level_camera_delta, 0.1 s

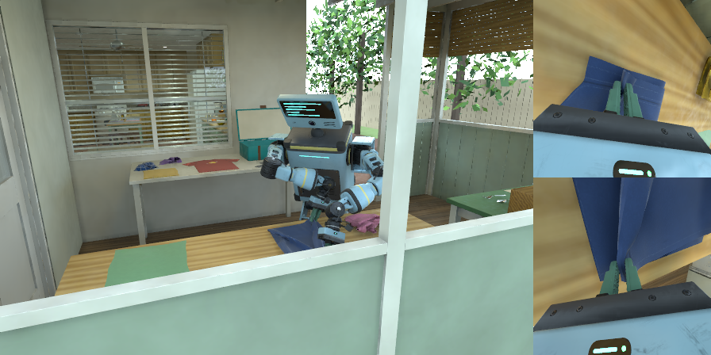R 236 715 1743, -35 93 -14, -86 -38 -34, 13. L 241 713 1310, -21 82 -53, -84 -43 -32, 8. Base. Camera 1547, 0 26 96, 100 2 0

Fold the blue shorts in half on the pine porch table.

R500500501502500494511 L501500500502500494518 B500500500
